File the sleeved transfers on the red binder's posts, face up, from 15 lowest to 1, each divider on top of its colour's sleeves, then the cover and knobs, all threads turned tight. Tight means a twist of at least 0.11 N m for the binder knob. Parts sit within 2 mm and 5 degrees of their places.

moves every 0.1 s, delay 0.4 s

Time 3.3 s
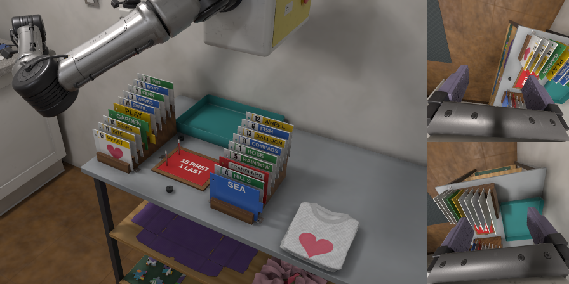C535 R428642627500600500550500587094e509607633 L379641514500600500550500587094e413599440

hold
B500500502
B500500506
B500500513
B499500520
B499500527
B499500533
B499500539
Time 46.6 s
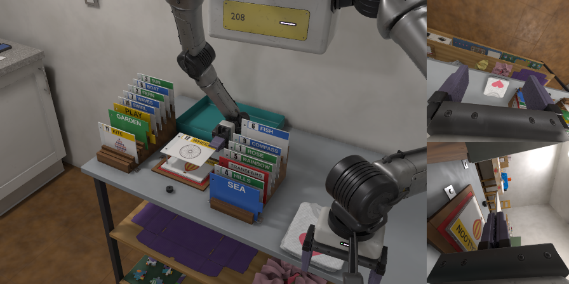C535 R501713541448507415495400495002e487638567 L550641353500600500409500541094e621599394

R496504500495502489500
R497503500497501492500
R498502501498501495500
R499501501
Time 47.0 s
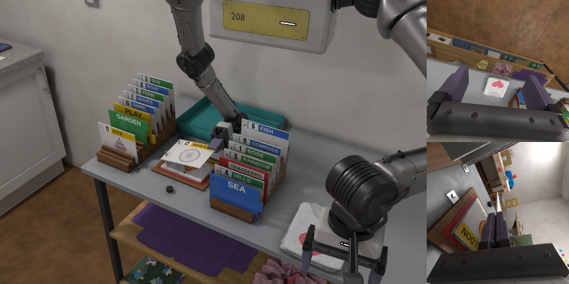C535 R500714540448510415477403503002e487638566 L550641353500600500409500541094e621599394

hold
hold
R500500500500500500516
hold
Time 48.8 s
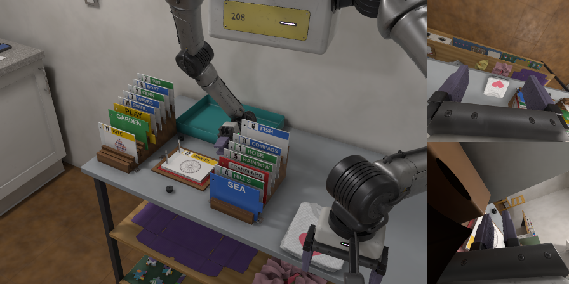C535 R506708536448512415469405505018e482636570 L550641353500600500409500541094e621599394

R474483498513497495500
R471485498515497494500
R468487499516497494500
R466489498516497493500
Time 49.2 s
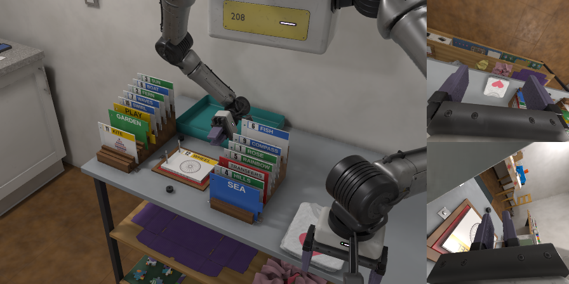C535 R498700535451527417464407492018e464628578 L550641353500600500409500541094e621599394

R465490498516497493500
R464492499517497493500
R463493500518496493500
R462495501518496493500
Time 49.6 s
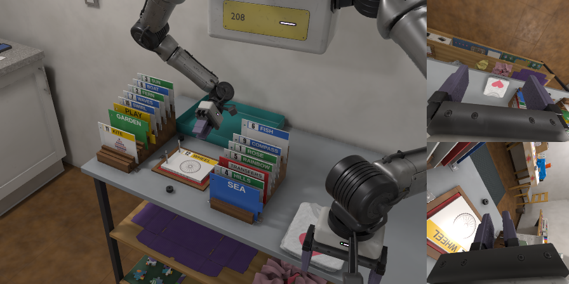C535 R485694535459550424456416469018e444617582 L550641353500600500409500541094e621599394

R462497501518497493500
R462499501518497493500
R462500502518497493500
R463502504518497493500
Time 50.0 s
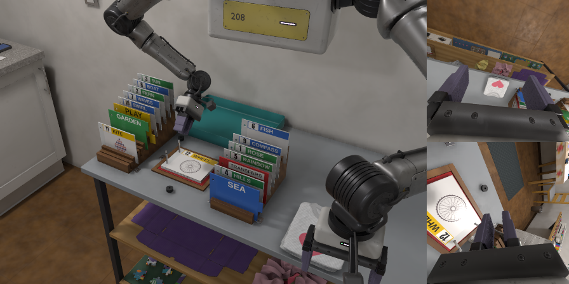C535 R469691535469572438449432447018e425603578 L550641353500600500409500541094e621599394

R465505504518497493500
R466507504517497493500
R468509505517497493500
R471511507516497494500
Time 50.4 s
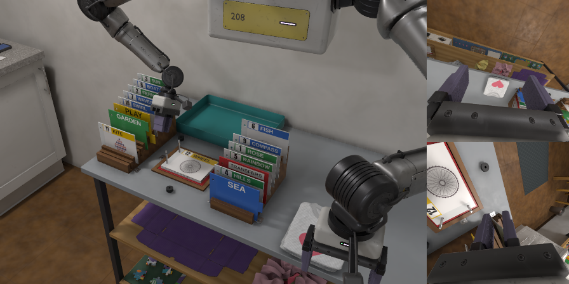C535 R453691536480589458446455429018e410589571 L550641353500600500409500541094e621599394

R475513508515498495500
R479516509513498495500
R482518508511498495500
R486517507509499496500
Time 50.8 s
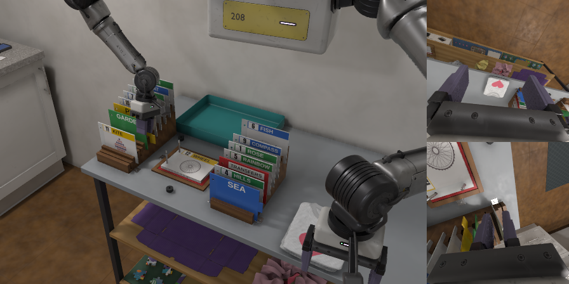C535 R440695539492598480446479418018e403581564 L550641353500600500409500541094e621599394

R490515506507499497500
R495509504
hold
hold
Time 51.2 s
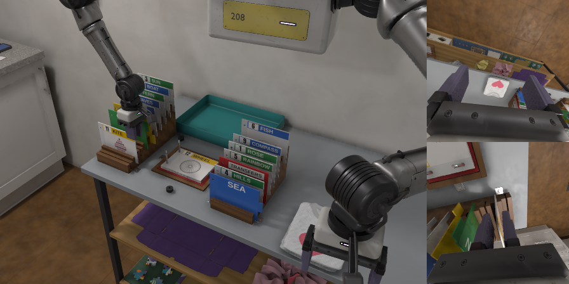C535 R432702542499600496447496415018e402582561 L550641353500600500409500541094e621599394

hold
R500500499500500500482
hold
R500500500
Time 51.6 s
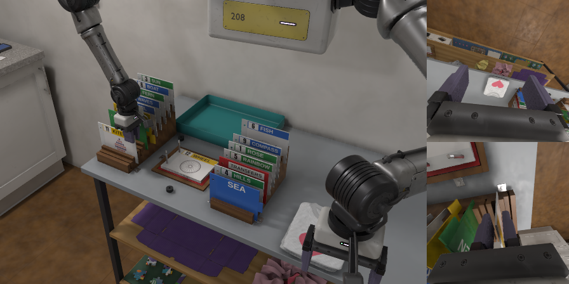C535 R431704543500600499448500415018e402583561 L550641353500600500409500541094e621599394

hold
hold
hold
R500497500
R500482500
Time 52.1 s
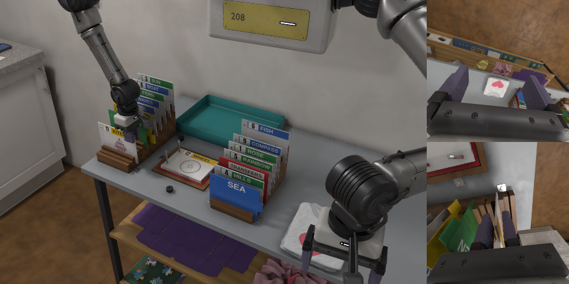C535 R431704543500600499448500415009e402583561 L550641353500600500409500541094e621599394

R500466500500500501500
R504461498497500502500
R511466496494500504500
R518474495491500506500
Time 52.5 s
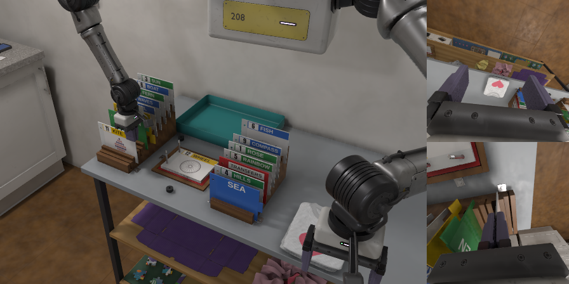C535 R431701543500600499448500415002e401581561 L551641353500600500409500541094e621599394

R522479493488500507500
R527484492486500508500
R530487491484500509500
R533491491483500509500
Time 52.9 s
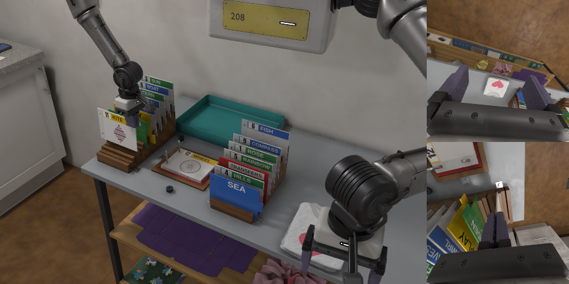C535 R435686542494600492448490415002e398570560 L550641353500600500409500541094e621599394

R535495491483500509500
R537499491483500510500e523542516
R538502492482500510500
R538505492482500510500
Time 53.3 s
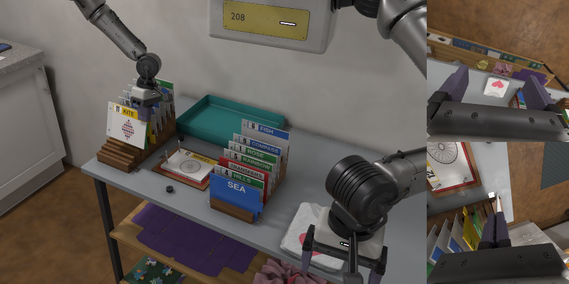C535 R447680538482594470451465420002e402577564 L550641353500600500409500541094e621599394

R539508495483500510500
R539511497483500510500
R538515499483500511500
R536518501483500511500
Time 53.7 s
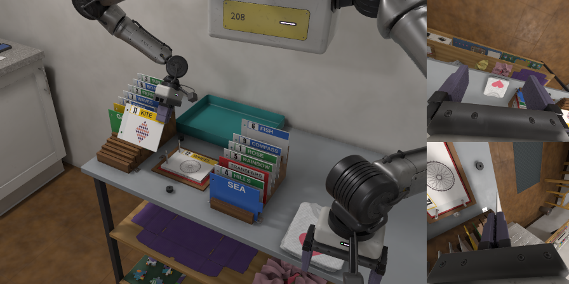C535 R463681534469579448458439432002e414595572 L550641353500600500409500541094e621599394

R535520503483500510500
R532523506483500510500
R529525508484500510500e549534496
R526526509484500509500
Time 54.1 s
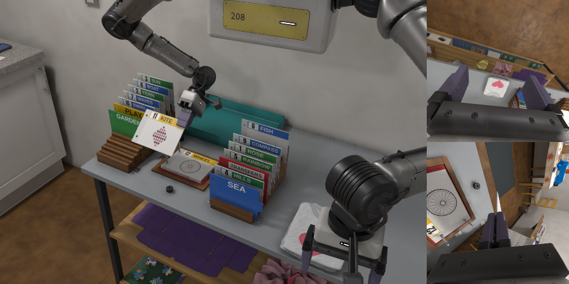C535 R479687533457558431470418451002e433613578 L550641353500600500409500541094e621599394

R523527509485499509500
R520526510486500508500
R517525510488500507500e556519491
R513523509491500506500e552515489
